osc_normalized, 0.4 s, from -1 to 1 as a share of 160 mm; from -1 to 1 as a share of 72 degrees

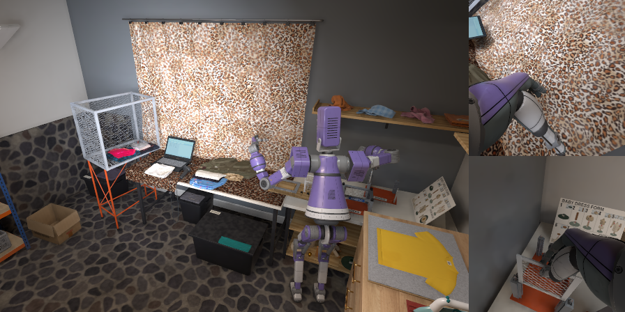R 481 -527 240, 36 -21 -91, -41 -91 4, 0, tips 15 40 124, 24 55 125, 6 54 126, -10 43 56. L 559 412 458, 67 -74 -2, -74 -67 0, 96, tips 15 12 123, 21 -106 124, 4 -106 125, -13 -107 122. Base. Camera -1641 557 1340, 90 4 -43, 4 -100 1

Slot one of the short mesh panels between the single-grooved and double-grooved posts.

[0.000, -0.001, -0.062, 0.000, 0.000, 0.000, 1.00, 0.000, 0.000, 0.000, 0.000, 0.000, 0.000, 0.000, 0.000, 0.000, 0.000, 0.000, 0.000, 0.000, 0.000, 0.000, 0.000, 0.000, 0.000, -1.00, 0.000, 0.000, 0.000, 0.000, 0.000, 0.000, 0.000, 0.000, 0.000, 0.000, 0.000, 0.000, 0.000, 0.000, 0.000]
